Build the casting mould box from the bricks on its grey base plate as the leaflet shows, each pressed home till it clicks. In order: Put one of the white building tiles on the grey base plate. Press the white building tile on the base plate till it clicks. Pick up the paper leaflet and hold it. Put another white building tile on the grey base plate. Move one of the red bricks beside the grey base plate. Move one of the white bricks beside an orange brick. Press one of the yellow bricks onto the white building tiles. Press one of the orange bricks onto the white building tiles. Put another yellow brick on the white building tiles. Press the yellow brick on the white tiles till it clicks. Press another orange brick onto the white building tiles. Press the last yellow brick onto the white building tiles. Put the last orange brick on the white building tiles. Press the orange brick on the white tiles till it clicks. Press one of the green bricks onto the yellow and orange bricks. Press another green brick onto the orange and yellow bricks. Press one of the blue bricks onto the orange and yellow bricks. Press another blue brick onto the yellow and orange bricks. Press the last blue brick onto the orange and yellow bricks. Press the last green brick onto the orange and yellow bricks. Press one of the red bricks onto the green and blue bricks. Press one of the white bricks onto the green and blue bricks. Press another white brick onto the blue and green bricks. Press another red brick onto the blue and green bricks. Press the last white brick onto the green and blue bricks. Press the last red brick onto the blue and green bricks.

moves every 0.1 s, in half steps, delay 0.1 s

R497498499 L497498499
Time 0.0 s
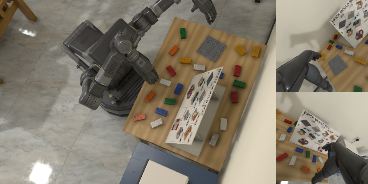C568 R456878415500600500575500434096t515488623i521606624m504606625r487607622l472604602e388864381 L528886493500600500425500566096t515512623i521394624m504394625r487393622l472396602e508900556

L511504487500506500500
L533512465500516500500
L557522439500528500500
L575530422500536500500
L584536414500540500500
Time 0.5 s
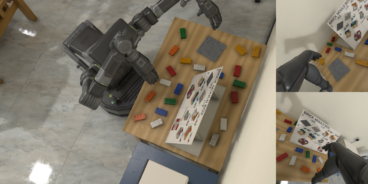C568 R456878415500600500575501434096t515488623i521606624m504606625r487607622l472604602e388864381 L538890482499600500437499578096t515512623i521394624m504394625r487393622l472396602e512901550

L585536411499540498500e523498445
L583536412499538498500
L582532415499538498500
L579534417499538498500
L578532420498538497500
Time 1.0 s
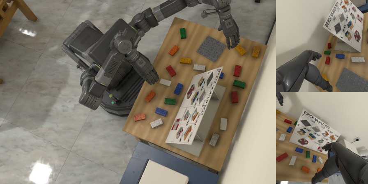C568 R456878415500600500575500434096t515488623i521606624m504606625r487607622l472604602e388864381 L560900461499600501468499595096t515512623i521394624m504394625r487393622l472396602e518900531

L569528427498534497500
L554520443499526498500
L535512461499518498500
L514504480
hold
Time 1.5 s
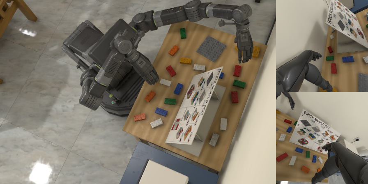C568 R456878415500600500575501434096t515488623i521606624m504606625r487607622l472604602e388864381 L573906447499600500488500599096t515512623i521394624m504394625r487393622l472396602e518897508

R497498502
hold
hold
hold
L496496500
L494494501
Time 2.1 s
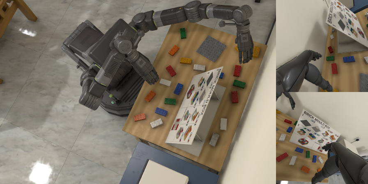C568 R456878415500600500575501434096t515488623i521606624m504606625r487607622l472604602e388864381 L573906447500600500487500599096t515512623i521394624m504394625r487393622l472396602e518897509

hold
hold
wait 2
Li499500500m500508500r500502501
Li497500500m500530494r500525500l501510505
Li495500500m501552474r501555484l504540505
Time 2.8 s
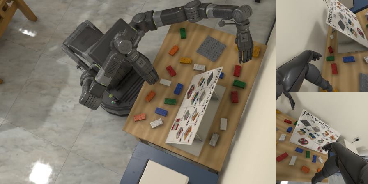C568 R456878415500600500575501434096t515488623i521606624m504606625r487607622l472604602e388864381 L573905448500600500487500599096t515512623i520394624m504407624r487401623l472398604e518897509

Li495500500m502550454r502558458l507562483
Lm502528458r502536447l506550456
Ll503522457
Ll500501478
Lr500499497l500499494
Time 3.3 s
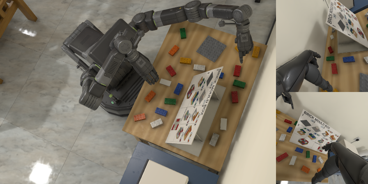C568 R456878415500600500575501434096t515488623i521606624m504606625r487607622l472604602e388864381 L573905448500600500487500599072t515512623i515395624m506456575r490460567l479462564e518897509

Lr500500499l501500498
Ll501500498
hold
L487510501500502500500t500495502i500511502l500499498
L473530502500504500500t500489502i500517500
L459556505500506500500t500489501i500515496l500500499e517548569
L444574507500508500500t500489500i500511489
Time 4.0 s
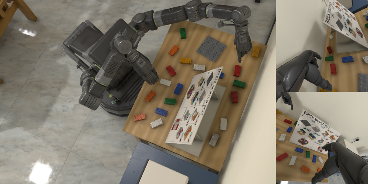C568 R456878415500600500575501434096t515488623i521606624m504606625r487607622l472604602e388864381 L570910448500600500489500599056t515504625i515409625m506456575r490460566l479461560e521902517

L438584509500510500500t500491495i501511484
L440580508500510500500t500490489i501507490
L443574506501510502500t501489483i501503494
L449566504499508503500t500494489i500501498
L458556504498506501500t500496493
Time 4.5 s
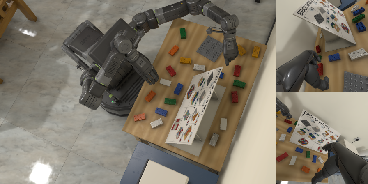C568 R456878415500600500575501434096t515488623i521606624m504606625r487607622l472604602e388864381 L556930449501600501497499600032t516486611i516422608m506456575r490460566l478461560e521916534

L468542505498504501500t499498499i500502499r500500499
L479526503500504500500t500493498i501507498m500500497r500500498l501500498
L488510500t500499500i500501500m500500499r500499500l500500499
Lt501500499i500498501m500500501
Lt500502499r500500501l500500501
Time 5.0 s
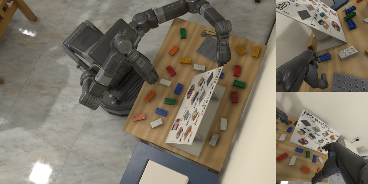C568 R456878415500600500575501434096t515488623i521606624m504606625r487607622l472604602e388864381 L550938450500600500501500600025t516482607i516426607m506456573r490460566l479461559e520919538

Lm500500501
hold
hold
L498496501
L500496500
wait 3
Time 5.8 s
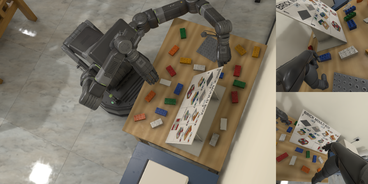C568 R456878415500600500575501434096t515488623i521606624m504606625r487607622l472604602e388864381 L551938450500600500501500600028t516483606i516424608m506456575r490460566l478461560e521919538

R496494500 L497492502
R493482504499500498500e506492499 L497480502e497494495
R491466505e509480499 L495464503499500498500e495486491
R490454506499500498500e505466501 L494450501e491474489
R490448503499500498500e502460503 L494444501499500498500e489468485
R496440500e501454509 L496438500e489460481
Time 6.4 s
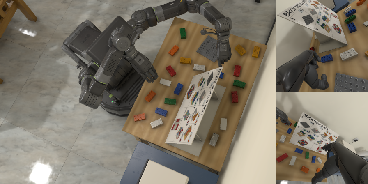C568 R455870416501600500575499434096t515488623i521606624m504606625r487607622l472604602e388858382 L550930451501600499501501600028t516483606i516424608m506456575r490460566l478461560e519914536

R497440499e499454510 L497440499e489458481
R499448498e496456509 L497448499e488458484
R497456499e493458509 L497452499e487460486
R497460499e492460507 L497458499e487460489
R497460499e494460506 L498460501e486460492
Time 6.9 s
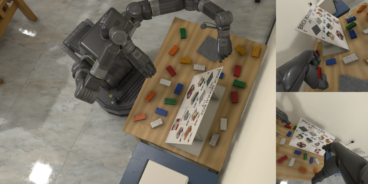C568 R454857416501600499575499434096t515488623i521606624m504606625r487607622l472604602e387846384 L550916451501600499500501600028t516483606i516424608m506456575r490460566l478461560e516903533

R497456499e493458509 L497456499e486458487
R497458499e493460509 L499456498e486458487
R499458498e495460507 L498458497e487460486
R501460497e495462507 L499460498e486462487
R499458498e495460507 L497458499e486462487
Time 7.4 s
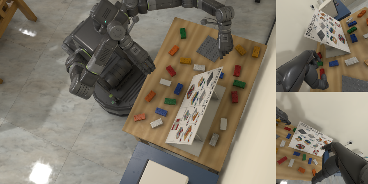C568 R455846416501600499575499434096t515488623i521606624m504606625r487607622l472604602e385835386 L550906451501600499501501600028t516483606i516424608m506456575r490460566l478461560e512892530

R499460498e495460507 L498460501e486460487
R499458498500500500500e495460507 L497458499e485460483
R501458497e498460508 L499458498e486460480
R500462496501500502500e497462506 L498464497501500502500e486462480
R500474496e497468502 L499474498e485470483
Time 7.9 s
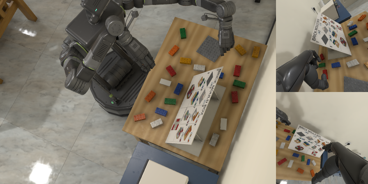C568 R455836416500600500575499434096t515488623i521606624m504606625r487607622l472604602e383825388 L550896450501600499501501600028t516483606i516424608m506456575r490460566l478461560e508882526

R500488496e501484497 L499488498e489488485
L499496498e496500489
R499498498502500499500
R497496499
hold
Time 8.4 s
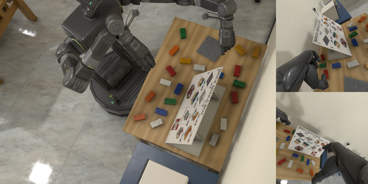C568 R456834415500600501575501434096t515488623i521606624m504606625r487607622l472604602e383824388 L551895450500600500501500600028t516483606i516424608m506456575r490460566l478461560e507881524

hold
L467504491
L437516479500502500500
L406528469502506499500
L392532466500506500500
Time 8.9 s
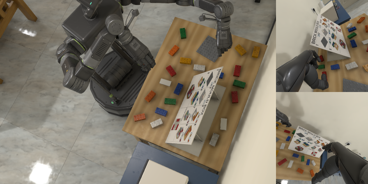C568 R456834415500600501575500434096t515488623i521606624m504606625r487607622l472604602e383823388 L543897447500600500501500600028t516483606i516424608m506456575r490460566l478461560e507886527

L383536462500506500500
L380536461
L380538461500506500500
L380538461499506503500
L383536462501506502500
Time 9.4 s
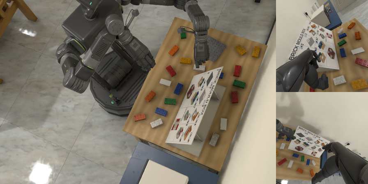C568 R456834415500600501575500434096t515488623i521606624m504606625r487607622l472604602e383823388 L514907437501600500507500600028t516483606i516424608m506456575r490460566l478461560e504897527

L383536462500506500500
L384542464500506500500
L390550470
L405570479498504501500
L423588492498504501500e479546503
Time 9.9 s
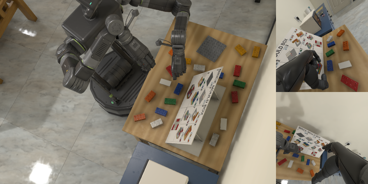C568 R456834415500600501575500434096t515488623i521606624m504606625r487607622l472604602e383823388 L485919428501600500511500599028t516483606i516424608m506456575r490460566l478461560e500906520

L444592503500504500500
L461582509
L473566509
L482546506
L490522503
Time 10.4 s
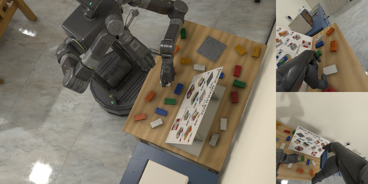C568 R456834415500600501575500434096t515488623i521606624m504606625r487607622l472604602e383823388 L474940428500600500513500599028t516483606i516424608m506456575r490460566l478461560e495916524

hold
hold
hold
L502518499500502500500
L506538499
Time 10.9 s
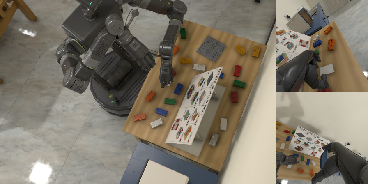C568 R456834415500600501575500434096t515488623i521606624m504606625r487607622l472604602e383823388 L473943428500600500513500599028t516483606i516424608m506456575r490460566l478461560e495917524

L504546500
L501536502
L498528501498500501500
L498524501
L498514501
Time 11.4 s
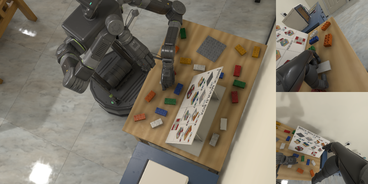C568 R456834415500600501575500434096t515488623i521606624m504606625r487607622l472604602e383823388 L474952428500600499514501599027t516483606i517424607m506456575r490460566l478461560e492920527

L498512501
hold
hold
L498506501t501498500i500502500
L498500501t501495500i500505500
hold
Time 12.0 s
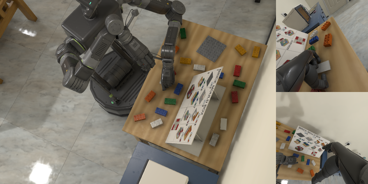C568 R456834415500600501575500434096t515488623i521606624m504606625r487607622l472604602e383824388 L474952428500600500514500599025t516481606i516426607m506456575r490460566l478461560e493920526

L498498501i501504501
Lt500498500i500504501
Li500504501
Lt500498500i500505500
Lt501497500i501505500
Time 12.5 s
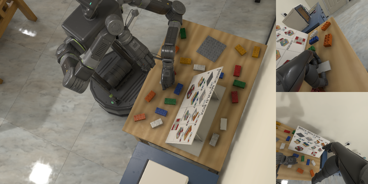C568 R456834415500600501575500434096t515488623i521606624m504606625r487607622l472604602e383823388 L474952428500600500514500599018t516477606i517432608m506456575r490460566l478461560e493920526

Lt500499500i500501500
Lt500497499i500503499m500500497r500500497l501500498
hold
Lt500496499i501505499m500500497r500500497l501500497
Lm500500497r500500497l501500497
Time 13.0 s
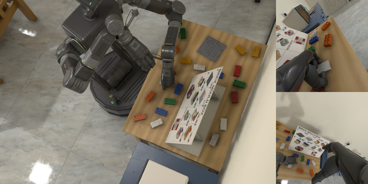C568 R456834415500600501575500434096t515488623i521606624m504606625r487607622l472604602e383823388 L474952428500600500514500599016t517476606i517432608m506456571r490460563l479461557e493920527

Lm500500497r500500497
Li501505498m500500497r500500497l500500498
hold
Lm500500497r500499498l500499498
L498496501
L498490501
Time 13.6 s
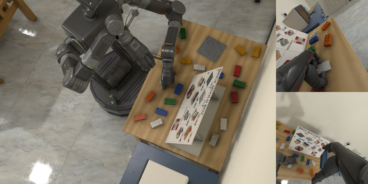C568 R456834415500600501575500434096t515488623i521606624m504606625r487607622l472604602e383823388 L474952428500600500514500599016t517476607i517432608m506456566r490460559l479460553e493920526

L498484501m500499498r500499499l500499499
L497480499
L497472499
L497460499r500499499
L507448505500496500500
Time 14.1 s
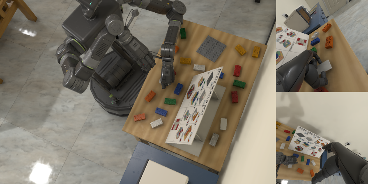C568 R456834415500600501575500434096t515488623i521606624m504606625r487607622l472604602e383823388 L474946428500600500513500599016t517475607i518433608m506455564r490459558l478459552e494918525

L519436512500492500500
L545444529502480499500
L572466548502468499500
L594486561500458500500
L601496566500456500500
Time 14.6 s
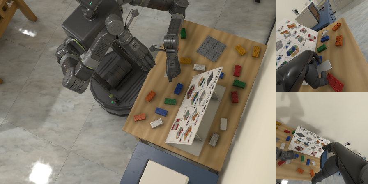C568 R456834415500600501575500434096t515488623i521606624m504606625r487607622l472604602e383823388 L488936437500600500492500600016t517475607i518433608m506455564r490458558l478459552e497912534

L601498566500456500500
L600498564502456499500
L602498563502454499500
L599498562500456500500
L603498565499454498500
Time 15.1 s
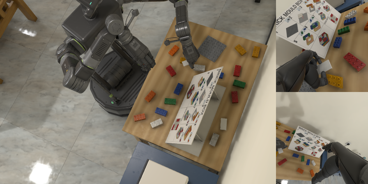C568 R456834415500600501575500434096t515488623i521606624m504606625r487607622l472604602e383823388 L514936454499600500454500589016t517475607i518433608m506455564r490458558l478459552e497907552

L600498564501456497500
L600498564502456499500e498476536
L599498562500456500500
L591510556500460500500
L571532546502468499500
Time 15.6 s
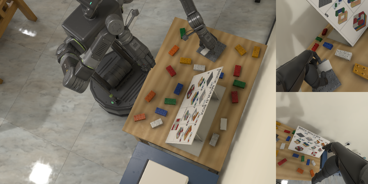C568 R456834415500600500575500434096t515488623i521606624m504606625r487607622l472604602e383823388 L540937471499600500424500565016t517475607i518433608m506455564r490458558l478459552e496902560

L543546530501480497500
L520544514501490497500
L502530503
hold
hold
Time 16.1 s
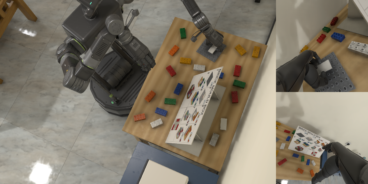C568 R456834415500600501575500434096t515488623i521606624m504606625r487607622l472604602e383823388 L546946475500600500418500558016t517475607i518433608m506455564r490458558l478459552e494905561

L496496498
hold
L497498499
hold
L500500500500498500500
L504504502500496500500
L504508502500496500500
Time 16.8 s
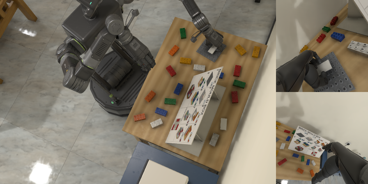C568 R456834415500600500575500434096t515488623i521606624m504606625r487607622l472604602e383823388 L546947475500600500418500557016t517475607i518433608m506455564r490458558l478459552e494905561

L501508502
L498508501
L498506501
hold
hold
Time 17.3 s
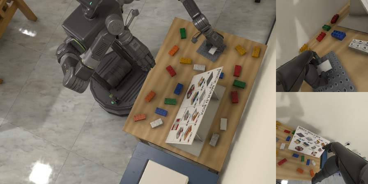C568 R456834415500600500575500434096t515488623i521606624m504606625r487607622l472604602e383823388 L546949475500600500417500556016t517475607i518433608m506455564r490458558l478459552e494906561

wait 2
Li500503499
L497496499t500499500i500501500
L498494501t500501500i500499500
Lt500502500i500499500
Lt500503500i500498500
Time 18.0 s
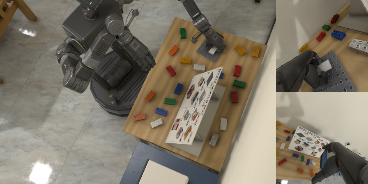C568 R456834415500600501575500434096t515488623i521606624m504606625r487607622l472604602e383823388 L547949475500600500417500556017t517476607i517432608m506455564r490458558l478459552e494906561

L497494499t499504500i499495500m500500502r500501502l500501501
L497488499t499504500i499494500m500501505r500501504l501502503
L500484500m500500506l501502503
L507482500m500500506l500501505
L515484503m500500505r500500502
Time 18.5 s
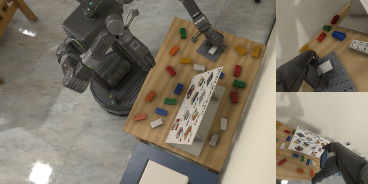C568 R456834415500600500575500434096t515488623i521606624m504606625r487607622l472604602e383823388 L547947475500600500417500556025t516481607i516426608m506456570r490459561l479461555e494905561

L521486504
L521488504r500500502l501500502
L513490502r500500502
hold
Lm500500501r500500502
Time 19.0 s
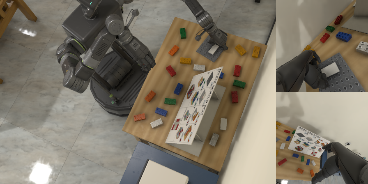C568 R456834415500600500575500434096t515488623i521606624m504606625r487607622l472604602e383823388 L551944476500600500417500556025t516481607i516425608m506456574r490459564l479461560e495904559

hold
Lr500501501
L486498499t501495500i501506500
L466500494500498500500t501489500i501511500
L462502494i501512500
L476502495t501493500
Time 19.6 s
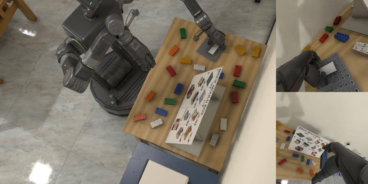C568 R456834415500600500575500434096t515488623i521606624m504606625r487607622l472604602e383823388 L547945475500600500417500555011t517472607i517435608m506456574r490460566l479461560e494905561

L493502500t501495500i501505500
L497502499t500495500i500504500
L497504499t499502499i500503499
L497502499t500497496i502509495m500500498r500499498l500499498
L497502499t500499500i500501500m500501500r499500500l500499500
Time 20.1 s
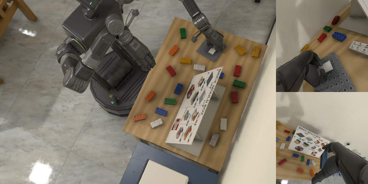C568 R456834415500600500575500434096t515488623i521606624m504606625r487607622l472604602e383823388 L546946475500600500417500555003t517468606i519443606m506456574r490460565l479461559e494905561

L498502501t500497501
L497504499t501497499i500501500m500500499r499500500l500501500
L497508499t500499500i500498500m500499500r500500501l500501500
L497512499
L498514501i499497501m500500501
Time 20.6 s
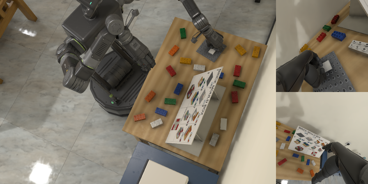C568 R456834415500600500575500434096t515488623i521606624m504606625r487607622l472604602e383823388 L546948475500600500417500555000t518464606i519443607m507456574r490460566l478461559e494906561

L498516501
L498522501t500501501i499498502
L498526501
L497528502t500501502i499497503
L497526502t500501503
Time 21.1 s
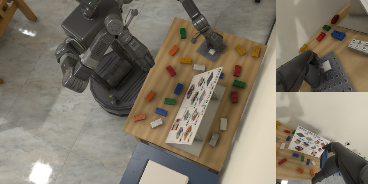C568 R455834415500600500575500434096t515488623i521606624m504606625r487607622l472604602e383823388 L546949475501600499417501555000t517464605i519443606m507456574r490460566l478461559e493907561

L497526502i499496504
hold
Lt500502503
L498518501t500502504i498495505
L498506501
L498500501
